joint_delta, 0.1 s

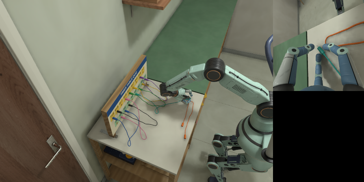R joints -7 45 83 -29 86 -24, 411 -69 28, -55 -54 -64, 45 45 -77, 28, tips 0 -22 147, 19 11 147, -19 11 146. Torso joints 193. Base. Camera 259 963 1198, 33 -59 -73, -90 -43 -6

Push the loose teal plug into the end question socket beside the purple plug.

R501507501499492504499i501500500m500500500
